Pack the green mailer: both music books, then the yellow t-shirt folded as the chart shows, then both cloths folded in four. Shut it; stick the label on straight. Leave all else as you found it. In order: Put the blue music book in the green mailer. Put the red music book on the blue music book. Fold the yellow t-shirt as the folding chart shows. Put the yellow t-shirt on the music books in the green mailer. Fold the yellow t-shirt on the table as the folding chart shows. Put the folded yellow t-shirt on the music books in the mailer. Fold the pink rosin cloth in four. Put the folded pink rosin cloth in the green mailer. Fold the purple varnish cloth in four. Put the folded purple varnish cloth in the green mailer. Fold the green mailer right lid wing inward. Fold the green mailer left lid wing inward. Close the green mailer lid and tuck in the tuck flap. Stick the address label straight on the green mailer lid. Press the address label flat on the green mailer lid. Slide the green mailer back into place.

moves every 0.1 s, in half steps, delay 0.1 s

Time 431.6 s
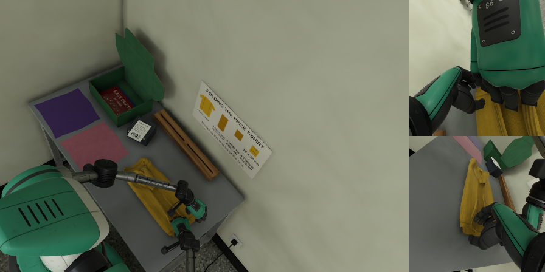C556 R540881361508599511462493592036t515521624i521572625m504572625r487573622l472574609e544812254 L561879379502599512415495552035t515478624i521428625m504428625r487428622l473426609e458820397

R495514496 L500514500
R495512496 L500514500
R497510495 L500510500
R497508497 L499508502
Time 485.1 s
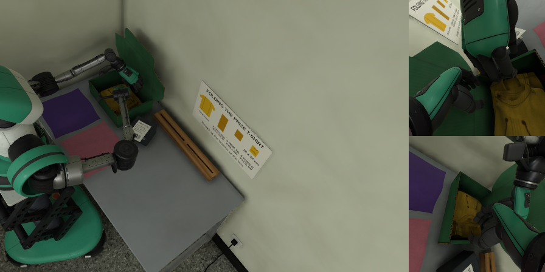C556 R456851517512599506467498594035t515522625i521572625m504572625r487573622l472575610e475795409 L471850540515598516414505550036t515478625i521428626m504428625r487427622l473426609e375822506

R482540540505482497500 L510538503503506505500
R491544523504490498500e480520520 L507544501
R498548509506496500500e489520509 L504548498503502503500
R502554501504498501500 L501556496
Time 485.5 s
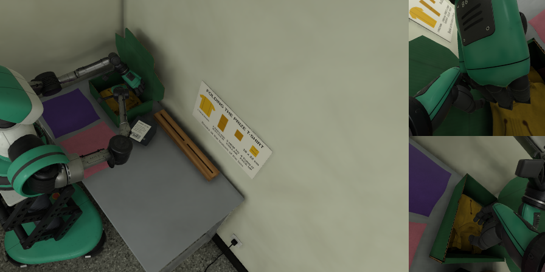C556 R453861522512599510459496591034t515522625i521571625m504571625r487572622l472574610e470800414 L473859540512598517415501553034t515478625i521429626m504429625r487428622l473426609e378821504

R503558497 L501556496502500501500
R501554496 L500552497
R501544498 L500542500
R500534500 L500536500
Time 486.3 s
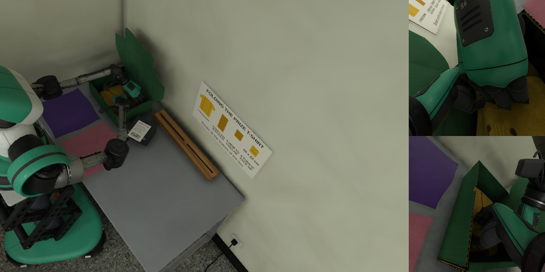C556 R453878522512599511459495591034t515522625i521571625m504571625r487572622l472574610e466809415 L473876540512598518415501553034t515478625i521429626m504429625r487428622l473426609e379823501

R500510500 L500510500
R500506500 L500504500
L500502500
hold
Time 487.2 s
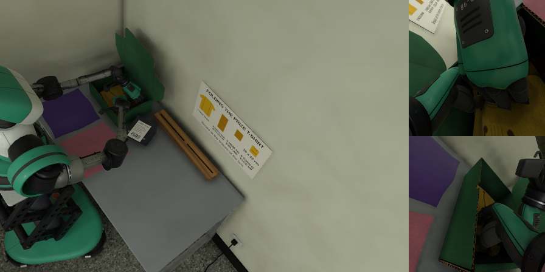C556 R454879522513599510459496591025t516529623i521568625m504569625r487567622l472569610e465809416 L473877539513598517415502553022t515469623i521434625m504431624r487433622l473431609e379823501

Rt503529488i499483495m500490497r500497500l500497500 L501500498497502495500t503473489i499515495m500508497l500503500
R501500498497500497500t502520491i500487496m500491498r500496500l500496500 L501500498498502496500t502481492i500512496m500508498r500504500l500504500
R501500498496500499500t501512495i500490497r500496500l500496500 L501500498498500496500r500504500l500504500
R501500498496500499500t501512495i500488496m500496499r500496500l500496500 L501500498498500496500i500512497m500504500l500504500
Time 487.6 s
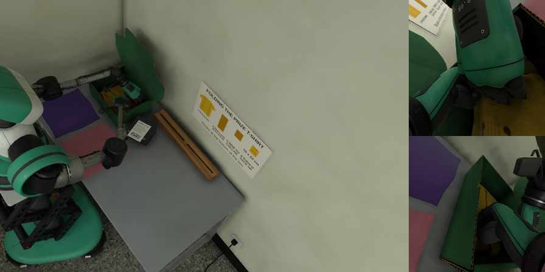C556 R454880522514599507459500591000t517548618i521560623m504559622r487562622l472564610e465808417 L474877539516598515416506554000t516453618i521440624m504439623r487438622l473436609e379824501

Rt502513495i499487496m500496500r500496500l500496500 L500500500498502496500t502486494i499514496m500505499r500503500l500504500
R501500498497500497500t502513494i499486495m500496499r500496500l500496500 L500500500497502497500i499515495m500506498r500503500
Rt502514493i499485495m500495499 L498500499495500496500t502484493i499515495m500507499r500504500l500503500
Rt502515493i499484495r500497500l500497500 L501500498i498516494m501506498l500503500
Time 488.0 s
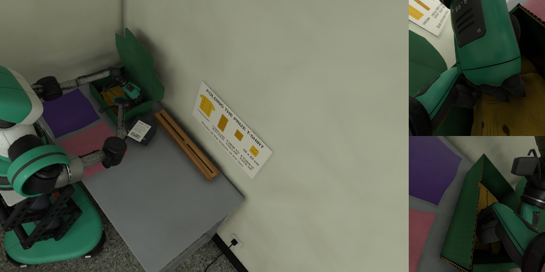C556 R454880521515599505459502591000t517549618i521560624m504557623r487558622l472560610e464808417 L474877539519597513416509554000t516452619i522440625m504441623r487442622l473440609e379824501

R501500498498502499500m501495499 L500502500500500497500t502483492i498517494m501506498r500503500
Rt502516492i499483494m501495499r500498500l500498500 Lt503482491i498518493m501507497r500503500l500503500
Rt502517491i500482493m501494498r500498500l500498500
Rm500493498r500498500l500498500
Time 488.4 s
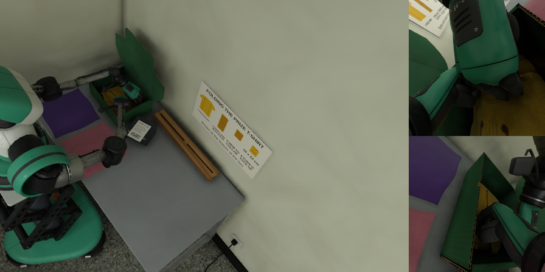C556 R454879521516599504460503592000t517549619i521560625m505556624r487555622l472557610e464808418 L474878539520597513416510554000t515452620i520440625m504442624r487445622l473443609e378824501

Rt502518491i499481493r500498500
Rl500498500 Li500519493
Rt502519490m500494497r500498500 Lm500508497l500501500
Ri500480492m501493497l500498500 Lt503481490r500501500
R500498500497500500500 L500496500498502499500
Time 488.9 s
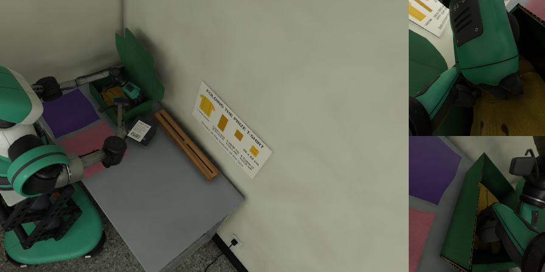C556 R454880521516599504460503592000t516549620i520560626m504555624r487553622l472555610e464808418 L474878539520597513416510554000t516452620i523442625m504443624r487446622l473444609e378824501

R500492500496500499500 L498492499497502497500t503480490i497518492m500508497l500501500
R499486502494500498500t501520489r500499500 L500486500497500495500r500501500
R500484500493502496500 L500482500497500495500i497519492
R500482500493502496500 L500482500497502495500r500501500l500501500
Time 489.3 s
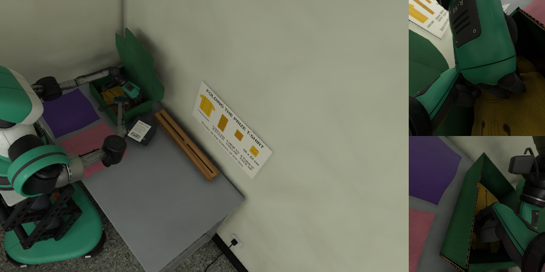C556 R454877521517599500461507592000t518549620i524558626m505554624r487551622l472554610e464806419 L474875539523597510417514554000t515452620i521441626m503443624r487447622l473445609e378825501

R500480500491502495500 L498482499497502495500
R500484500493500496500 L500484497497502495500
R500488500494500498500 L501488498497502495500i501520492
R500492500e499488507
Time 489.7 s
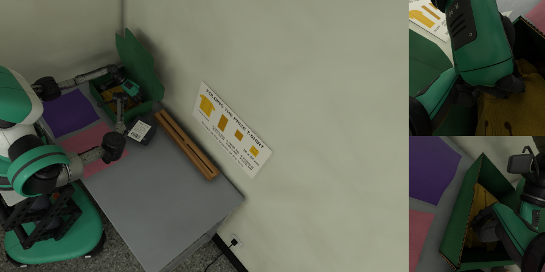C556 R455875521519598495461512591000t518549620i524558626m505554624r487551622l472554610e463803421 L474873538527596508419518555000t514452620i519441626m503443624r487448622l473446609e377825501

L500496500m501508497
Lt504480489
R498500499 Lt503479489r500501500
Lm501508496
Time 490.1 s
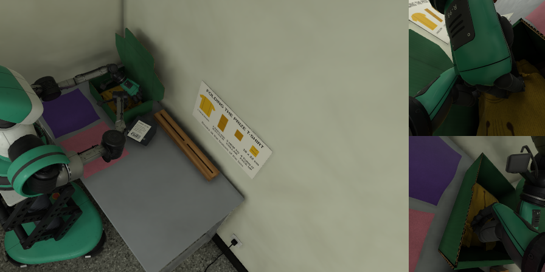C556 R454874521520598494461513591000t518549620i524558626m505554624r487551622l472554610e463802421 L474872538528596508419519555000t516452620i523442626m504444625r487448622l473446609e377825501

Li497520492l500501500
hold
L501498498
R503496497496502499500 L503496497498500496500m500509496r500501500
R504494495494502498500 L504494495498502490500t504478488i498521491
R504492495493502496500 L504494495496502489500
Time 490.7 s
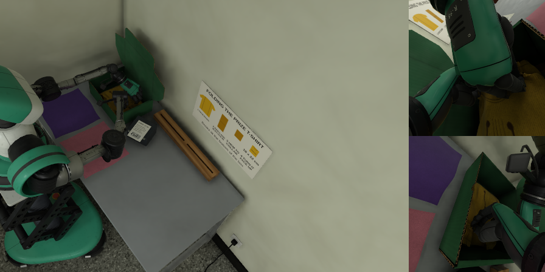C556 R455873520520598492462515591000t518549620i524558626m505554624r487551622l472554610e463802422 L475871538531595507420522556000t515452621i521442626m503444625r487449622l473447609e376826501

R505492494493502496500 L507494495496502489500l500501500
R507492495493502496500 L507494495496502486500
R506494492491500498500 L505496494496504486500
R506494492491500498500 L505496494496504486500
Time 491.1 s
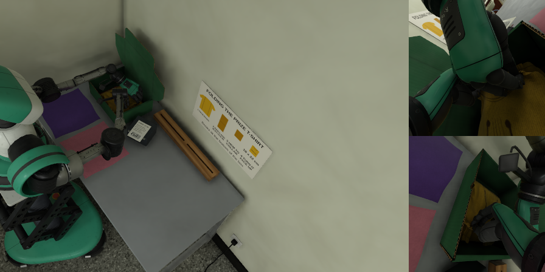C556 R456872519522597486463521591000t518549620i524558626m505554624r487551622l472554610e462800423 L476870537539592503423531556000t514452621i519441626m503445625r487450622l473448609e376827500

R506494492491502495500 L506496492495502488500
R506496492491502495500 L505498491495502488500
R506498492491502495500 L505500491493504489500
R508500494493502496500 L505502491493504489500
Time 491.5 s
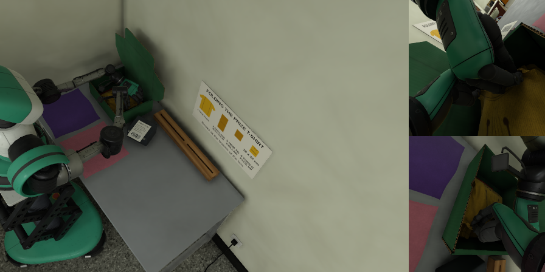C556 R458872517525595480465528589000t518549620i524558626m505554624r487551622l472554610e461799425 L478870535547588499428539557000t514452621i519441626m503445625r487450622l473448609e376827499

R508502494493502496500 L506502492493502489500
R509504492491502498500 L506504492493502489500
R509502492490502497500e486508507 L505504491493504489500
R509504492491502498500 L504506493495504488500
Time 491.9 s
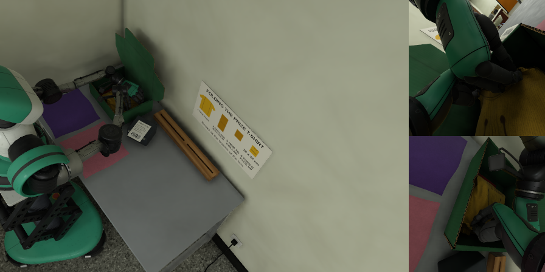C556 R459872516528593475466534588000t518549620i524558626m505554624r487551622l472554610e459799426 L480870533553585493432547556000t514452621i519441626m503445625r487450622l473448609e379826499

R507508495493504499500 L501510496
R504510498 L498512499500500494500
R501496498502500501500 L498496499500500500500t505478488
R503492500502500501500
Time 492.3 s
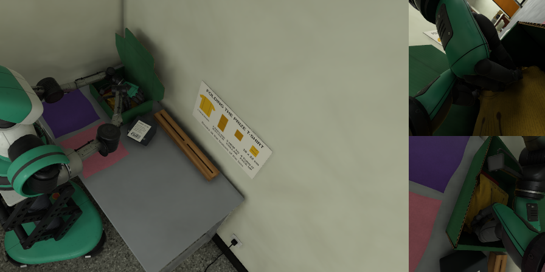C556 R459873515530592473467536587000t518549620i524558626m505554624r487551622l472554610e458800427 L480871533555583491434550556000t514452621i519442626m503445625r487450622l473448609e380824499

hold
hold
hold
hold
R501500498500504506500 L497500503503498503500
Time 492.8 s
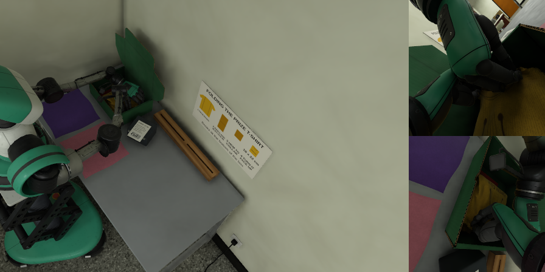C556 R460873515530592474467536587000t518549620i524558626m505554624r487551622l472554610e458800426 L480870533554583491434549556000t514452621i519441626m503445625r487450622l473448609e380825499

R500500500503504508500 L498502506505496510500
R499502502508504509500 L496504507505496512500
R496504502508502509500 L496504507505496512500
R495508503506500505500 L496508507505496507500
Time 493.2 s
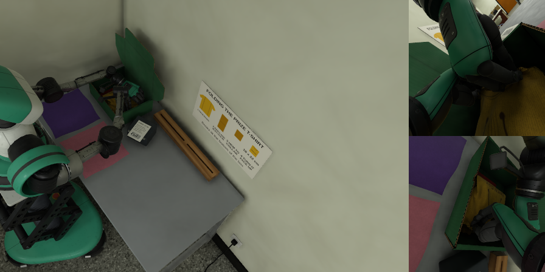C556 R459874516524594477466530589000t518549620i524558626m505554624r487551622l472554610e460801425 L479872534547588495428541556000t514452621i519441626m503445625r487450622l473448609e379825500

R493512505505500504500 L496512505505498504500
R495512503504500501500 L496514505503500503500
R496512502504500501500 L497510503502500504500
hold
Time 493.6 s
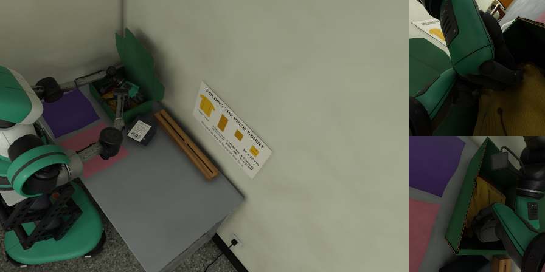C556 R458876517523595480466527590000t518549620i524558626m505554624r487551622l472554610e460803424 L479874535545589497427539556000t514452621i519441626m503445625r487450622l473448609e380824500

hold
L500500500
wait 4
R499498502t501515492i496484493m500495497r500501500l500501500 L499498502t505483491i501518493m502507497r500499500l500499500
Rt499501499i497492497m499500499r500505500l500505500 L497496503t503497499i501509497m501501499r500494500l500495500
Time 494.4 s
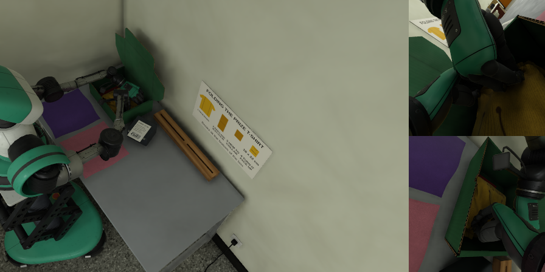C556 R458876517523595480466527590000t518549620i524558626m505554624r487551622l472554610e460803424 L479874535545589497427539556000t514452621i519441626m503445625r487450622l473448609e380824500

R497496503502500501500t498488504i498499500m499504501r500508500 L497496503502498501500t501509503i501502499m501498500r500492500
R497494503t498481505i499504500m500509502r500507499l500507500 L496496502t500517503i500495499m500493500r501493499l500489500
R496494502502498501500i499501500m500506502r500505500 L496494502502500501500t500514503i500499499m500497500r500496500l500494500
R496492502502498501500t499488502i500506500m500507501r500507500l500507500 L497490503500500503500t500513502i500493500m500493501r500493500l500491500
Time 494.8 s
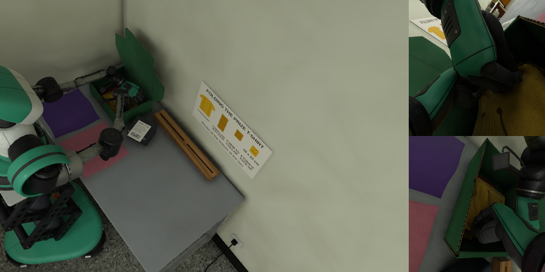C556 R458875517522596481466526590009t515536624i521560625m504560625r487559621l472560610e460803424 L478874536544590498426538556008t515463623i521440625m504440625r488442621l473440609e379825500

R499488502504500501500t500498500i500501500m500501500r500503500l500503500 L500486503502500504500t500504500i500497500m500498500r500495501l500496500
R499480502504500501500t500497500i500504500m500503500r500505500l500505500 L499482502503498505500t500503500i500496500m500496500r500494500l500495500
R499474502506500502500t500500499i500501500m500501500r500501500l500502500 L499474502505498507500r500497500l500498500
R499466502506498502500t500497500i500503500m500503500r500503500l500504500 L500466500506498508500t500502500i500498500m500497500r500497500l500497500
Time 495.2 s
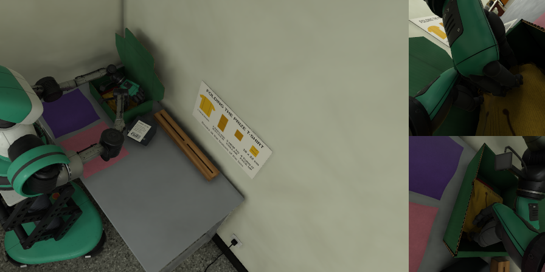C556 R457872518521596484465523591019t515530625i521563626m504564626r487564621l472566610e462802422 L477871536541591499424534556020t515471624i521436625m504436625r488436621l473433610e378825500

R499458502507498504500t500499500m500501499l500502500 L502456501508498509500t500503500i500497500m500497500r500497500
R499450502510498503500t500497500i500503500m500502499r500503500l500503500 L500450500508496512500r500498500l500498500
R498446499512500505500e527480478 L499444502508496515500r500498500l500498500
R500450494510502506500i500502500m500502500r500502500e528480476 L499448502507494514500
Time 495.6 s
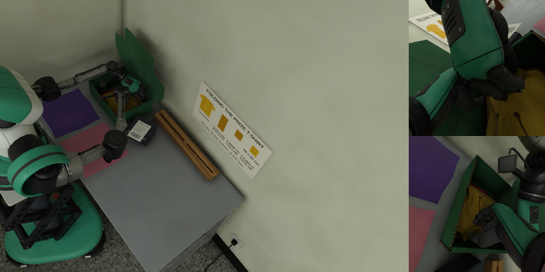C556 R457863519519598490463516592024t515527624i521566626m504566625r487567621l472569610e467799419 L477862537534594505421525556026t515473624i521433625m504433625r488432621l473431609e376825502

R503456487508506506500t500498500i500502500m500502500r500502500l500502500 L496452502505494510500t500502500i500499500m500499500r500499500l500498500
R503462471508512506500 L489462501503492508500r500499500
R505460457508518506500t500498500i500502500m500502500r500502500 L483460501503492508500i500498500m500498500r500499500
R508462441508524506500i500501500r500501500 L477464499501490508500r500499500
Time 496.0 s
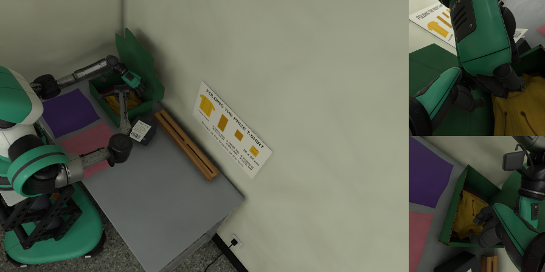C556 R457854515515599496469509595028t515525624i521568626m504568625r487569621l472571610e474796410 L475852538526596510417517552028t515475624i521432625m504432625r488431622l473429609e375824504

R509466431506530508500i500501500m500502500r500501500l500501500 L474466499502488507500t500501500r500499500l500499500
R508470426506532508500 L473468501502488507500r500499500
R508472426505532510500t500498500i500501500r500501500l500502500 L473470501502490507500t500502500i500499500m500499500r500498500l500498500
R507476430503530508500 L474474499500490506500r500499500
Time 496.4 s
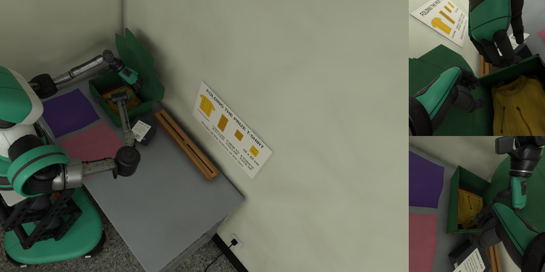C556 R459847499508600499492502600031t515524624i521570626m504570625r487570622l472572610e482795394 L469845538520597514411511545031t514476624i521430625m504430625r488430622l473428609e370825505

R506480437503526505500i500502500m500501500r500502500 L477478499500490506500i500498500m500498500r500499500
R505484451502520504500i500501500r500501500 L482482500r500499500
R503488466502516504500e507490467 L487488500500496503500
R501494483 L494494500
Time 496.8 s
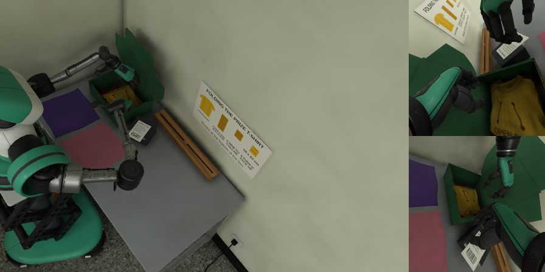C556 R460843489505600501506499600033t514523624i521571626m504571625r487572622l472573610e485794383 L465841537517597515409509541034t514477624i521429625m504429625r488428622l473427609e368826506

L497498500
hold
R500500500
hold
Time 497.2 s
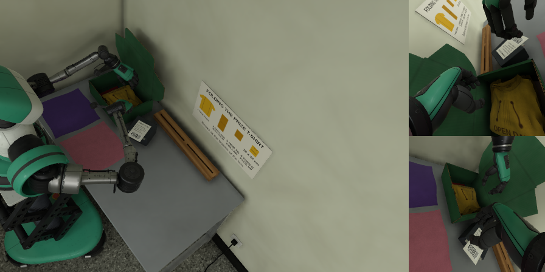C556 R460843488504600500508499600033t514523624i521571626m504571625r487572622l472573610e485793382 L465841537516598515409509540034t514477624i521428625m504428625r488428622l473427609e368826506

B496496500
B489489500
B481480500
B475473500
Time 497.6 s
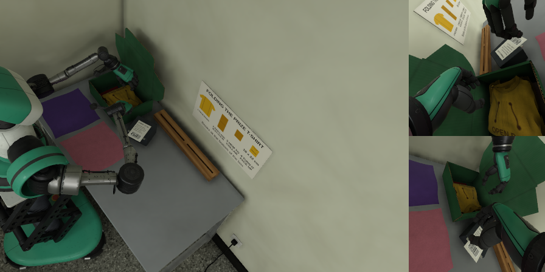C556 R460843481504600500508500600033t514523624i521571626m504571625r487572622l472573610e485793377 L464842531516598514409509540034t514477624i521428625m504428625r488428622l473427609e367826500

B470468500
B467465500
B466463500
B467464500
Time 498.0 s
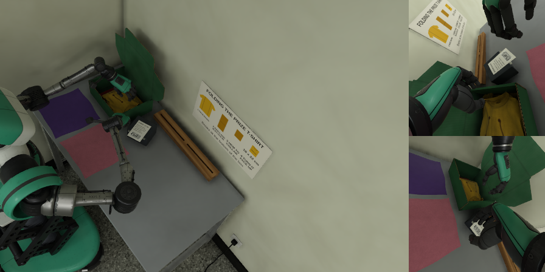C556 R459843462504600500508499600033t514523624i521571626m504571625r487572622l472573610e484793357 L464841512516598515409509540034t514477624i521428625m504428625r488428622l473427609e367826481

B469467500
B474472500
B480479501
B488487500
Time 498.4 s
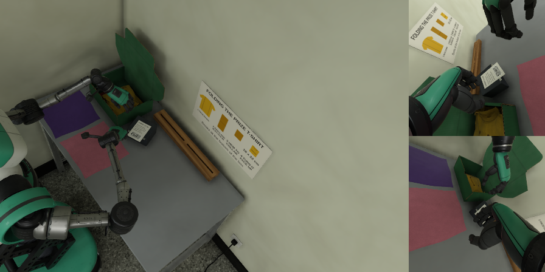C556 R459842445504600501508499600033t514523624i521571626m504571625r487572622l472573610e484793341 L463840495516598516409508540034t514477624i521428625m504428625r488428622l473427609e366826465

hold
hold
hold
hold
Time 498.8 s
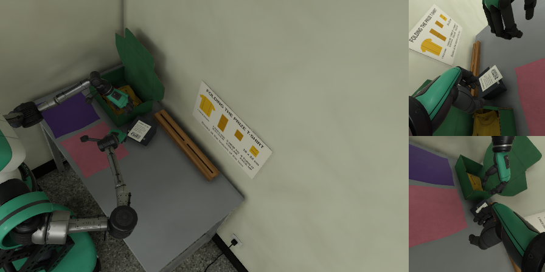C556 R459843445504600500508500600033t514523624i521571626m504571625r487572622l472573610e484793339 L463842495516598515409509540034t514477624i521428625m504428625r488428622l473427609e366826463

hold
hold
hold
hold
